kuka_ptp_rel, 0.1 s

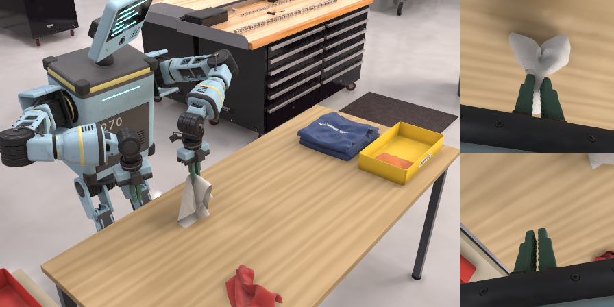R joints 114 45 -103 108 -81 84 -99, 437 -212 241, -1 0 -100, 33 94 0, 5. L joints 119 16 -115 98 105 -69 72, 437 47 201, 1 1 -100, 6 100 1, 11. Torso joints 504. Base. Camera 1522 -909 1138, -59 62 -51, 73 68 -2

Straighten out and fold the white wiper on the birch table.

R: GRIP(7.6)
L: GRIP(5.5)
